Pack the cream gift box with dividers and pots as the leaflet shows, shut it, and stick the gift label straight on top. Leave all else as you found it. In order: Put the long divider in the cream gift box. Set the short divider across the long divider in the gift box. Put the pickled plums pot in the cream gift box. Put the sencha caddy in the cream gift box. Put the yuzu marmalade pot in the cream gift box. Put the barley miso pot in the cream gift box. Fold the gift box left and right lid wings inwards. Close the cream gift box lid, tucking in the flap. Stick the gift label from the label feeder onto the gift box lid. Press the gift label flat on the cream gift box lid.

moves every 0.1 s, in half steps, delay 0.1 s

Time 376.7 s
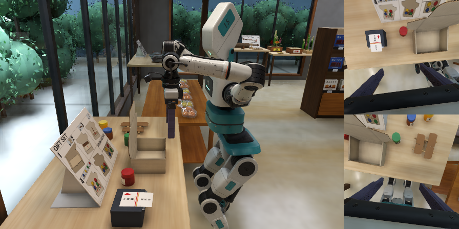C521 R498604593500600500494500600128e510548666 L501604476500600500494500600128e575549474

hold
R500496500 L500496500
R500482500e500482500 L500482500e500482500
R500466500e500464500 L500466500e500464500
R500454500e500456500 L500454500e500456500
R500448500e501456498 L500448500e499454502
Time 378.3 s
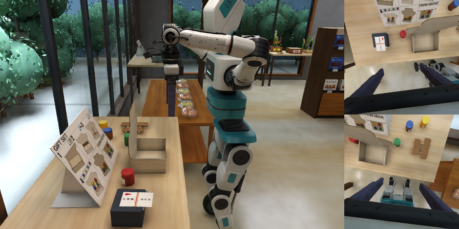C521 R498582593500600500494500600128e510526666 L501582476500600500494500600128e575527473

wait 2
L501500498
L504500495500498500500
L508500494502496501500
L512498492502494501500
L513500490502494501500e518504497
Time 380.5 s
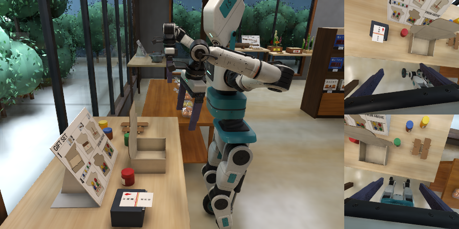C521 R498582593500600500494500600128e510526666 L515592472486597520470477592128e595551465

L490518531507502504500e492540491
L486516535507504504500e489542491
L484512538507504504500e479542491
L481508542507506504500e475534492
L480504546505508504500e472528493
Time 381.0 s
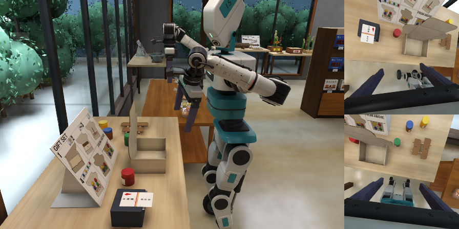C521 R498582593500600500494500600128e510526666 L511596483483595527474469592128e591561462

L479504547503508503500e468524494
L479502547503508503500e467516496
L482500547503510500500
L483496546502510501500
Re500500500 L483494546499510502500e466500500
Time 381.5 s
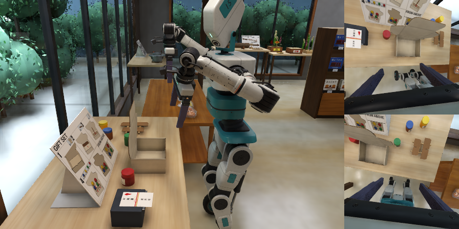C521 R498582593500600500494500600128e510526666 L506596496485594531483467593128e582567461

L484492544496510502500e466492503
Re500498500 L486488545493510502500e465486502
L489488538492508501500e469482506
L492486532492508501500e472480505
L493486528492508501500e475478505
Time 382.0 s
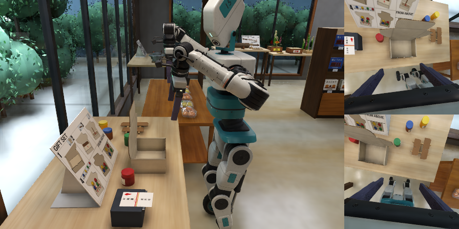C521 R498582593500600500494500600128e510526666 L502593507486596525491473596128e573563462

L494486523490506502500e479474506
L498486519489504501500e482474506
L499486514489502501500e485476506
L498488512487502503500e491474505
L500486510487502503500e492470506
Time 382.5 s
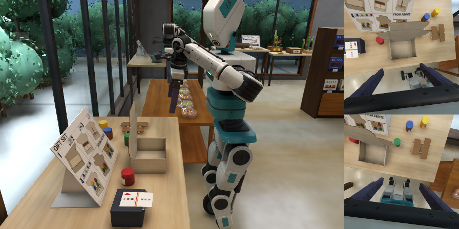C521 R498582593500600500494500600128e510526666 L501589512485598515495484599128e568555464

L502486507489500501500e496474505
L503488503490500502500e496474507
L502490501490500502500e498478506
L501490498492500501500e498480506
L501490498492498501500e501478506
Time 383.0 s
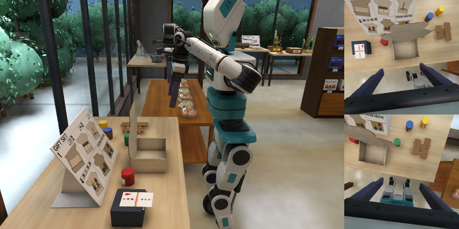C521 R498582593500600500494500600128e510526666 L502586512484599505495494600128e567549466

L501492498493498502500e502484504
L501494498494498501500e500488503
L503494497494500501500e500490503
Le503492503
hold
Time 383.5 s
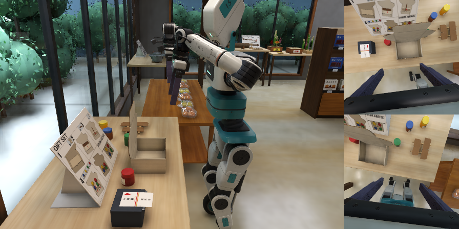C521 R498582593500600500494500600128e510526666 L502584512483599499494500600128e567545467

L500498500500498500500
hold
hold
hold
R484516513
R469536529500500500460
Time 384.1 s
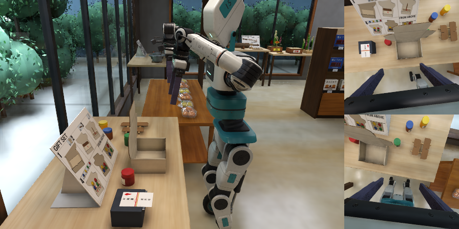C521 R498583593500600500494500600128e510527667 L502584512483598499493500600128e567545467

R451556543499500502460
R438568553500500503460
R434574557
R433578559500500503460e491540542
R432578560502500504469
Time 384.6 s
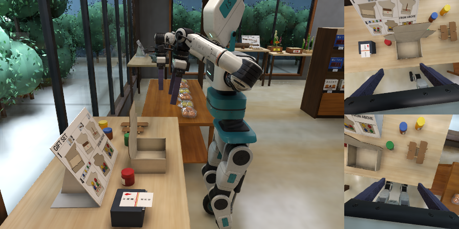C521 R483600607499600500494500600094e506539679 L502584512483598499493500600128e567545467

R432578558
R432578558
R432580558499502502500
R433580553
R435584550500502500500
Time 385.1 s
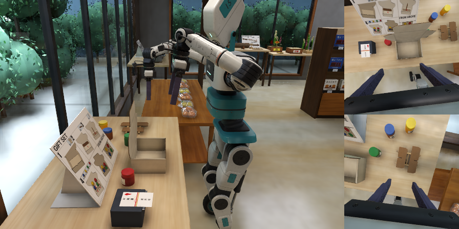C521 R464623623498600500494500600074e504552687 L502584512483598499493500600128e567545467

R438588547
R442592545500502500500e489542491
R449594536500502500500e492544488
R460592527500502500500
R477576515500502500500
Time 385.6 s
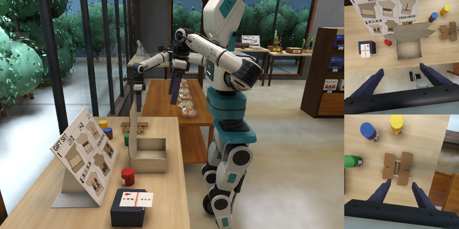C521 R448648635500600500496500600074e501566684 L502584512483598499493500600128e567545467

R488554505
R494526501
R498506499
hold
hold
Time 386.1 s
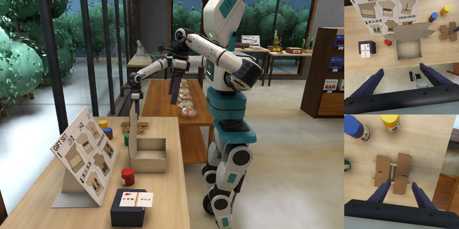C521 R446658637500600500496500600074e501570683 L502584512483598499493500600128e567545467

R500516500 L500498526504500501477
R501536498 L499496554509498502460
R501546498500502500500 L497496576513496503460
R500546500 L496496593517494504460
R500542500 L497496601523490504460e479472516
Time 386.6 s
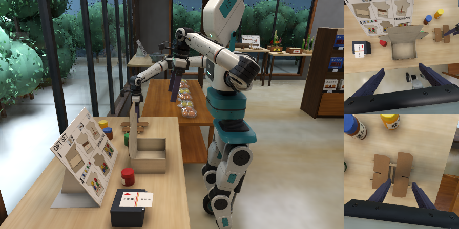C521 R446666637500600500497500600074e501575681 L502583525481598506491492599101e563541469

R501534498500500500476 L494496604526486503460e480472517
R501518498 L494498601526482503460e475476521
R500506500 L492500600524480502474e475476521
R498500499 L492504597524478502500e472474524
L492508592522476502500e471476525
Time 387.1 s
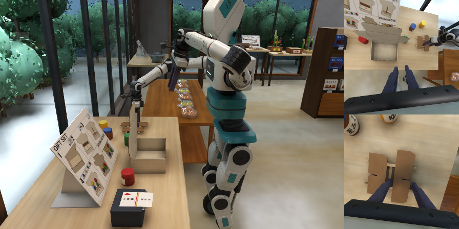C521 R446672636500600500497500600061e501578680 L500583553476594524476471593025e556532476

L490514572516482503500e475480524
L490518549512488502500
R500500500500500500491 L495512525507494501500
R500496500
R500474500500502500500
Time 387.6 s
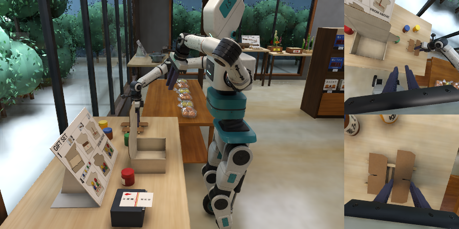C521 R446672636500600500497500600057e501577680 L499586568472591530465461585025e551529480

R501450498500508497500
R511430493500520487500
R520420485501534480500
R526420475500544474500
R534428468500550472500
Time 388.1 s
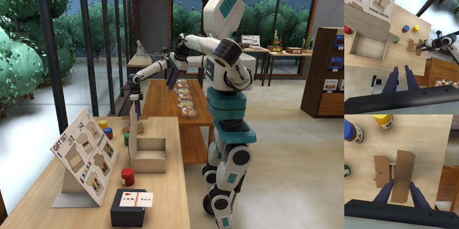C521 R448657635508600500513499599057e500571680 L499586567471591530465461585025e551529480

R538436461500550472500 L499500502
R539444459500548469500
R539450457500548469500
R538454454500550469500
R537456453498548467500
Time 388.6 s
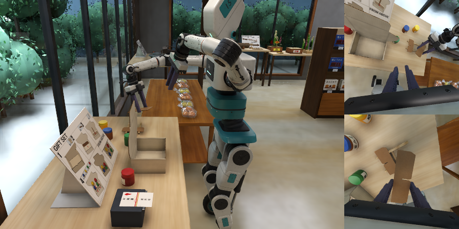C521 R459639623535593488560487579057e498567670 L498586568471591530465461585025e551529480

R534458453498548467500
R532460451498548467500
R532462449498546467500e501500506
R532462449498546467500
R529462449498548465500
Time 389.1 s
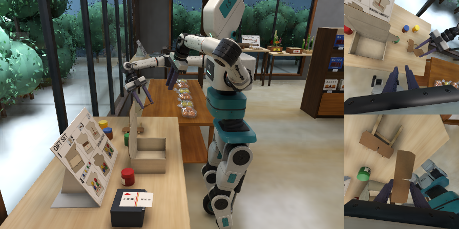C521 R467628610551580469581468549057e498568669 L498586568471591530465461585025e551529480

R526464446498548465500
R525464445498546465500
R525462445501544464500
R524460442501546464500
R521462440501546464500e508500535
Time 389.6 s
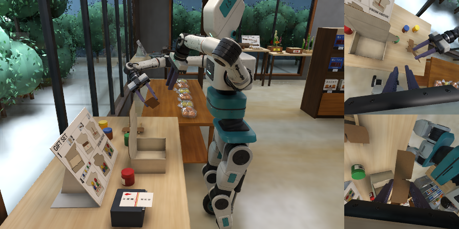C521 R476616593555560442578437508057e500570678 L498586568471591530465461585025e551529480

R521462440501544462500e509498533 Le502500501
R521460437502544463500
R522458435504544464500
R524456437502542466500
R523460441503536468500
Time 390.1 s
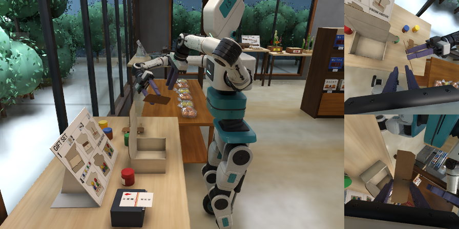C521 R482605576544544422548415479057e502568686 L498586568471591530465461585025e551529480

R520470454504528477500
R515480466501518486500
R508488484501510493500
hold
hold
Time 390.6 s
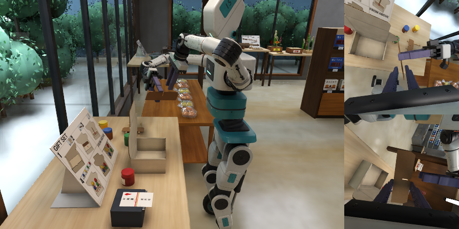C521 R486599566535540415528409469057e502566687 L499586568471591530465461585025e551529480

hold
L495514503
L491530508
L490538512
L490538512
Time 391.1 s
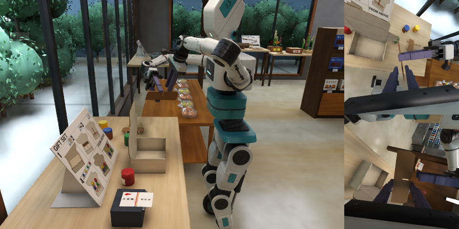C521 R486599566535540415528409469057e502565687 L497591569471591530465461585025e548530481

L490534510
L491528508501500498475
L496516505
L499504502
L500500500
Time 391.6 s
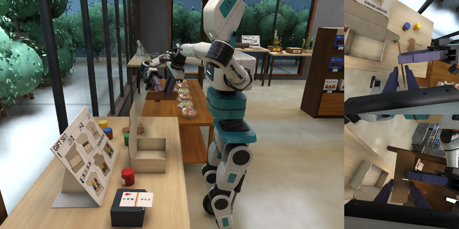C521 R486599566535540415528409469057e502565687 L495598571472591531465461585017e545531482

hold
hold
R499500502500500500525
hold
hold
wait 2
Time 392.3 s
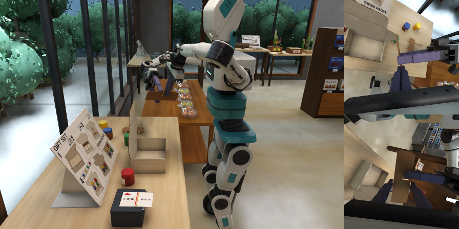C521 R486599566535540415529409469082e502565687 L495598571472591531465461585002e545531482

hold
R499498504
R491488524
R479480547
R467482568507500501500
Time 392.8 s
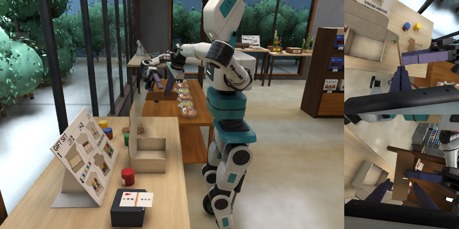C521 R484597572535540415529409469082e504565690 L495598571472591531465461585002e545531482

R455496582518502500492e513462521 L498504499500498500500
R443528591534506500500 L490518490498490499500
R435560591547508500500 L479534475498480496500
R434586586554510503500 L470546455498466493500e500504497
R439600577559512507500 L468552435496454492500
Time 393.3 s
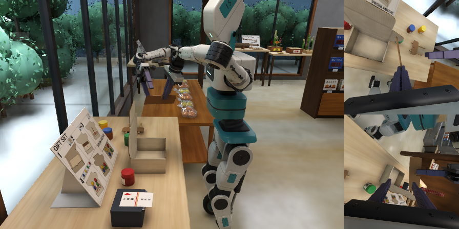C521 R468607596529566431526425439074e505555691 L491605565471592525451463579002e544532482

R444606568560516508500 L471552429496446489500
R444610558559520513500 L475554430497444485500
R445612548560522516500 L475554436497444482500
R447614539557524516500 L479556441498446480500
R450614529551526516500 L482560443498446477500e471528504
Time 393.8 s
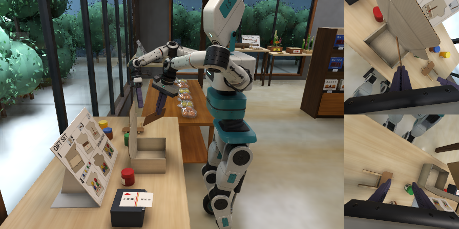C521 R453637612511596474516472405074e501552675 L484620547477597508413476542002e541536482

R457610521546524517500e481540422 L483562445498448475500e466534506
R470590514534518512500e486552444 L482564449496452476500e466540506
R484566507521512509500 L484562456498458477500e468542507
R493534502511506506500 L490552468498470483500
R498512499 L495540478498480490500
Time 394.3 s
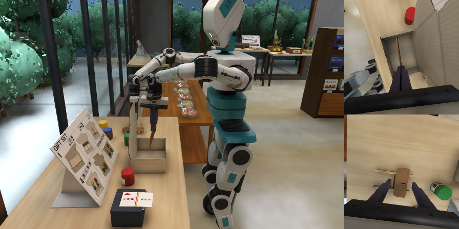C521 R446658616500600500502500400074e498561661 L480637534498600501400498502002e533546484

L498520490498490496500
L498506499
R501500498 L500500500500500500500
hold
L500504500
L494526501
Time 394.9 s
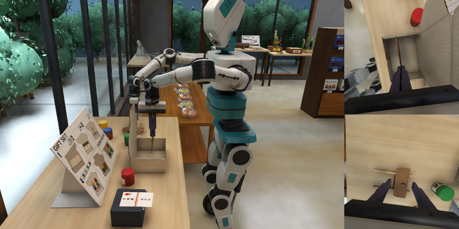C521 R446658615500600500503500400074e498561661 L479640533500600500400500498002e531548484

L488552498
L486570499e481546505
L487576500e479554506
L490566500e482540509
L493548499e488526508
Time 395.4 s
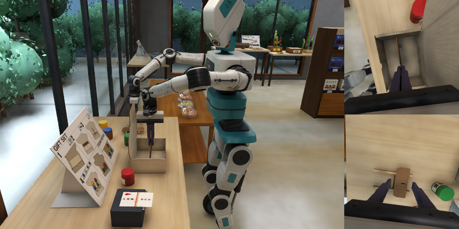C521 R446658615500600500503500400074e498561661 L476656532501600500400501498002e526558487

L496536499e492516506
L497528500500500500520
L499516502
hold
hold
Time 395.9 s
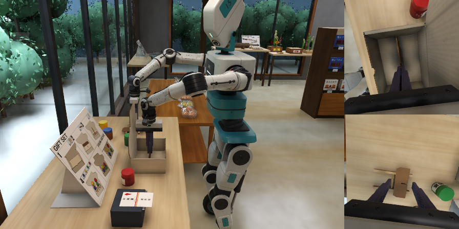C521 R446658615500600500503500400074e498561661 L475664532500600500400500498002e525561488

hold
hold
hold
hold
hold
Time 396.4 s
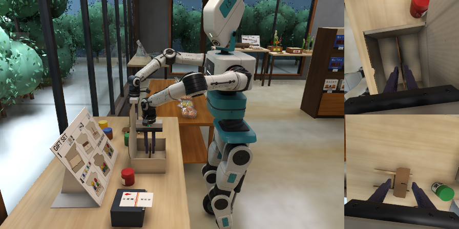C521 R446658615500600500503500400074e498561661 L476664532500600500400500497022e524561488

hold
R502516501 L500474500
R503534503e499526504 L503446500
R504544501e499540507 L516428500504506501500
R502546501e497536497 L529418506507514501503
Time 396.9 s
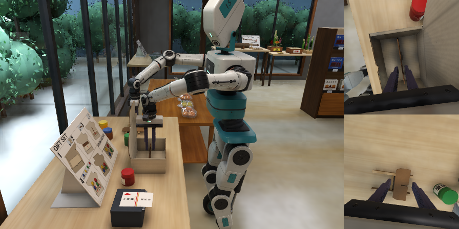C521 R447665616500600500503500400074e497566661 L477654532500600501400500499022e528557485

R502542501e499528494 L529418511516530500500
R500534500500500500476 L523424519526544500500
R500520500 L518432525530550499500
R498506499 L514438530530552499500
L513444534530552501500e509504492
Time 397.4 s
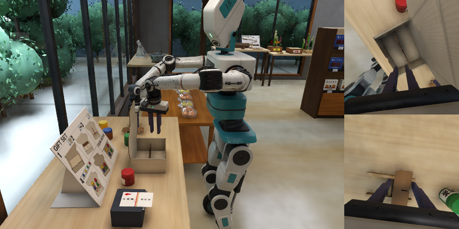C521 R447672616500600500503500400074e497572660 L483633538504597523408495538025e539555476

L513446537530552501500e503504497
L512448539530550501500e495502503
L511450540532550503500
R500500500500500500491 L510448542532552503500
R500496500 L511450543532552503500
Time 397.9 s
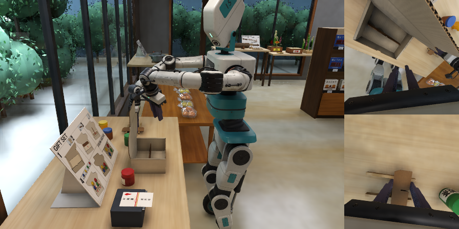C521 R447672616500600500503500400057e497571660 L487618549519587545437476573025e537556477

R499474502499498502500 L511450546530550504500
R499452502499494504500 L510450547530550504500
R502436501494480511500 L509448552532550506500
R504432501492464516500 L507448555532550506500
R507434501489454522500 L508452559527546505500e451498553
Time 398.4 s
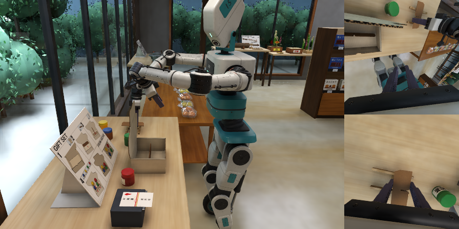C521 R447659616492600496519497402057e498560669 L489604563541573555478449583025e526559487

R513440500488450524500 L510458560523540506500
R520444501487448525500 L510474550519532505500
R524448499488448527500 L511490537513520503500
R527454499488448527500 L506496521507510501500
R530458499490448525500
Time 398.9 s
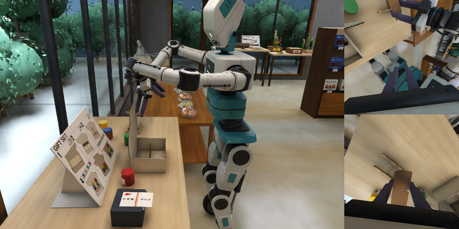C521 R452644616473593476564499423057e506549690 L492597575553566554501436577025e518559496

R532460496490450525500
R536462494488450527500e538496560
R538466492490448528500
R540468489491448526500
R544468484491448526500
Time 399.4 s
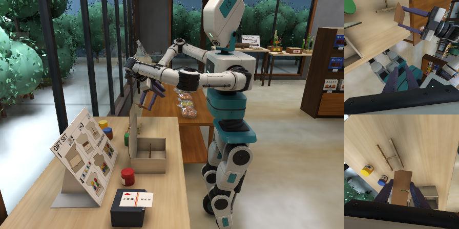C521 R463633614468582452592515463057e517549708 L492597575553566554501436577025e518559496

R547470481491448526500
R548472477491448526500
R547472471491448526500
R548472467494448526500
R549472460494446526500
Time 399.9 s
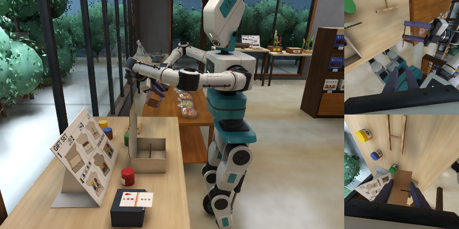C521 R476625607477570432592538508057e524556717 L492597575553566554501436577025e518559496

R551472451494446526500
R550470446494448526500
R551468438496452523500e474504476
R549466434498460519500
R538470441500476510500
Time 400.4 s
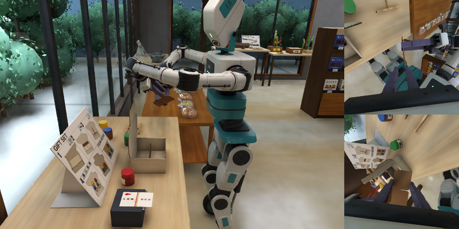C521 R490616591496564423568558545057e519559712 L492597575553566554501436577025e518559496

R527476455
R513486475
hold
hold
hold
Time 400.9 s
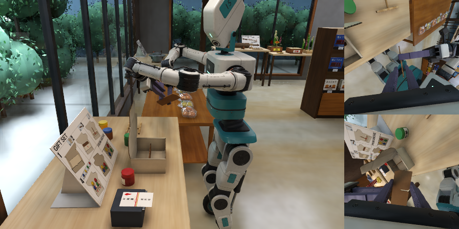C521 R493612585499564423566558547057e515556708 L492597575553566554501436577025e518559496

L509510508
L517522517
L520526519499498502500
L522526521e504504493
L520524519e504500495
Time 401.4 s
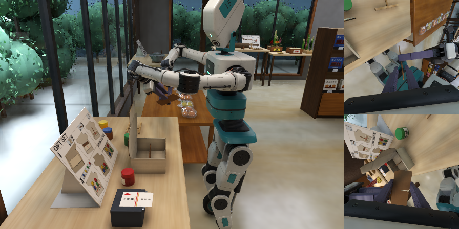C521 R493612585499564423566558547057e515556708 L496603579552567554501437577025e519561495

L517522517502500501475e505504494
L509512508e500508497
hold
L500500500
hold
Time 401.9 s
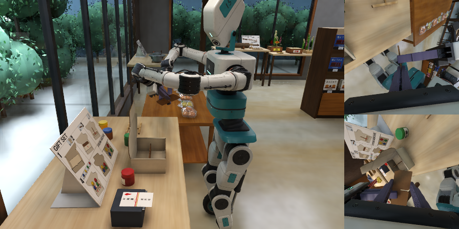C521 R493613585498564423566558547057e515556707 L498605581552566554502436577002e519562494

hold
R502498501500500500525
hold
hold
hold
R500500500 L500500500
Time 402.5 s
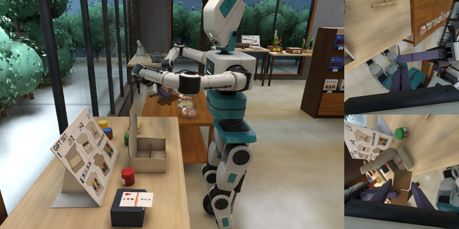C521 R493612585498564423566558547082e515555708 L498606581551566554501436577002e519562494

hold
R499498504
R499482520
R500466541
R502454564507496504500
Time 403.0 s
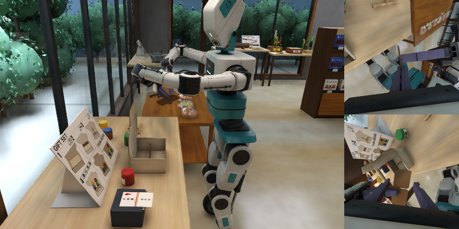C521 R493609590498564423566558547082e519556712 L498606581551566554501436577002e519562494

R502448582516494508500 L501500496
R501450602528488513500 L499506470493500502500
R501458618542482519500e545462524 L494512441485498509500
R502466623549476520500e535458514 L484520409475494518500
R500472625552472519500e526468509 L473530385464492528500
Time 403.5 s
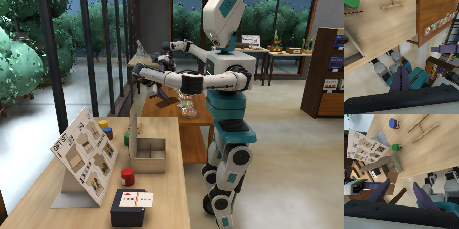C521 R494596619497583445550549571082e532548721 L497608569545576548504445583002e524560489

R498476625550470521500e522474505 L468546382458490535500
R496478627549468520500e522482508 L464562393457488540500
R497476630547464518500e525486510 L461572403457486542500
R497474630544462519500 L459576409460484545500
R495474628540462518500 L457578417466482544500
